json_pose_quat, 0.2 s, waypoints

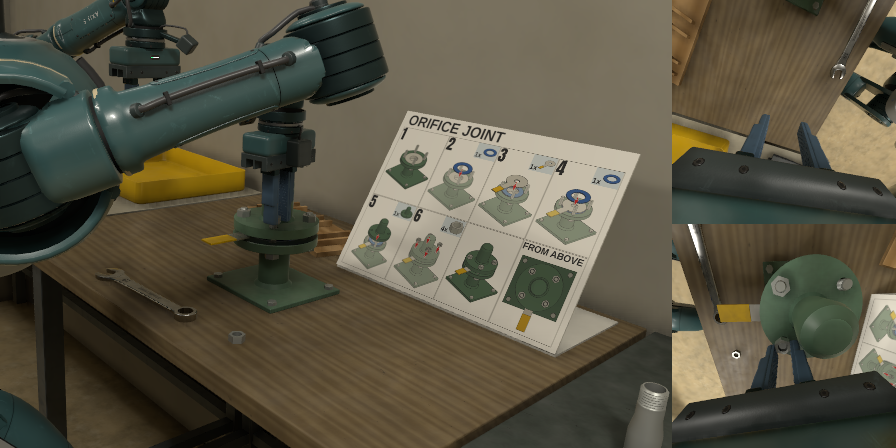R 394 39 135, 1 -1 -100, 85 52 1, 19. L 256 332 222, 0 0 -100, -88 -48 0, 40. Base. Camera 53 -894 412, 41 87 -28, 91 -40 8
{"right": {"position": [0.394, 0.039, 0.135], "rotation": [0.008, 0.488, 0.873, -0.002], "gripper": 0.019}, "left": {"position": [0.256, 0.332, 0.222], "rotation": [0.001, 0.859, -0.512, 0.002], "gripper": 0.040}, "base": [0.000, 0.000, 0.000]}

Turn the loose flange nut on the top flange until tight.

{"right": {"position": [0.392, 0.038, 0.135], "rotation": [0.006, 0.684, 0.729, 0.001], "gripper": 0.015}, "left": {"position": [0.256, 0.333, 0.222], "gripper": 0.041}}
